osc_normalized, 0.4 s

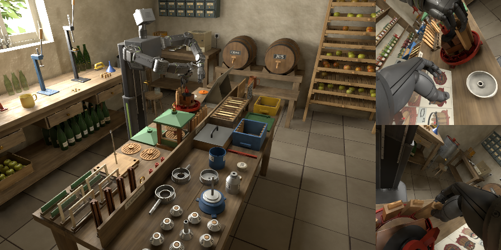R 366 69 175, -1 -1 -100, -72 69 0, 11, tips 13 27 104, 19 51 105, 6 50 105, -9 35 47, -18 36 43. L 432 244 179, 0 0 -100, -48 88 0, 47, tips 12 -9 105, 20 -68 105, 5 -69 106, -8 -34 56, -18 -33 50. Base. Camera 1334 -1715 907, -41 78 -47, 89 46 -2

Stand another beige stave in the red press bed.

[-0.001, 0.002, -0.093, 0.000, 0.000, 0.000, 1.00, 0.000, 0.000, 0.000, 0.000, 0.000, 0.000, 0.000, 0.000, 0.000, 0.000, 0.000, 0.000, 0.000, 0.000, 0.000, 0.000, 0.000, 0.000, 0.000, 0.000, 0.000, -0.17, 0.000, 0.000, 0.000, 0.000, 0.000, 0.000, 0.000, 0.000, 0.000, 0.000, 0.000, 0.000, 0.000, 0.000, 0.000, 0.000, 0.000, 0.000]
